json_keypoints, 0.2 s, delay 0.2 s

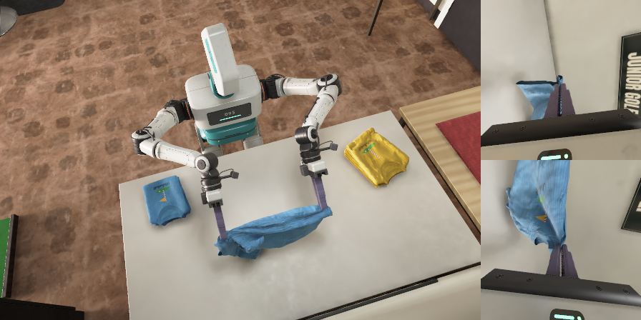R 697 -153 295, 81 -4 -59, 59 1 81, 4. L 691 215 293, 81 1 -59, 59 1 81, 4. Base. Camera 1013 -99 1344, -49 7 -87, 26 96 -7
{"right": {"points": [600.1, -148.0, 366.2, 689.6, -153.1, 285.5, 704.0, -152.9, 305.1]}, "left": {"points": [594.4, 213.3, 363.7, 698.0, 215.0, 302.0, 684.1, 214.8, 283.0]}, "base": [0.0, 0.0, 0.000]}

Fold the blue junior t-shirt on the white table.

{"right": {"points": [557.6, -149.2, 330.7, 642.0, -153.3, 244.9, 655.1, -153.2, 260.1]}, "left": {"points": [552.5, 213.7, 328.2, 649.7, 214.7, 257.0, 636.6, 214.5, 241.9]}, "base": [0.1, 0.0, 0.000]}
